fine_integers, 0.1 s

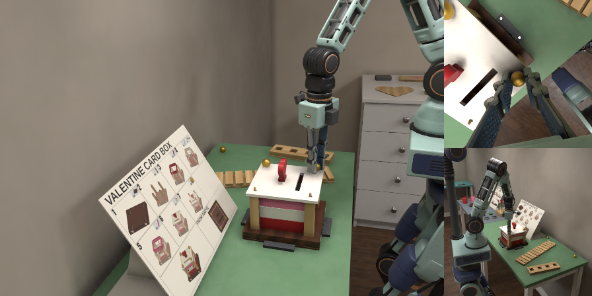R 326 210 978, 1 0 -100, -39 -92 -1, 22. Base. Camera 125 1183 1464, 41 -82 -40, -90 -42 -6
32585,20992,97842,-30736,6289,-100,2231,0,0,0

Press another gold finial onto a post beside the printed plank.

32531,20915,98216,-30735,6295,-93,24,-19,7,0
